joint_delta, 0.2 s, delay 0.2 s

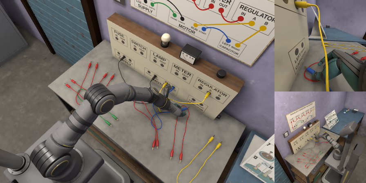R joints 4 60 -11 78 104 -37 -1, 620 -237 828, 63 -22 -74, -32 -95 0, 15, tips 12 20 105, 13 59 105, 5 37 62. Torso joints 544. Base. Camera 144 -317 1739, 39 32 -86, 63 -78 0

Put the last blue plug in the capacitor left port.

R517561517414516491467501t500500500i500500500m500500500 B500500500
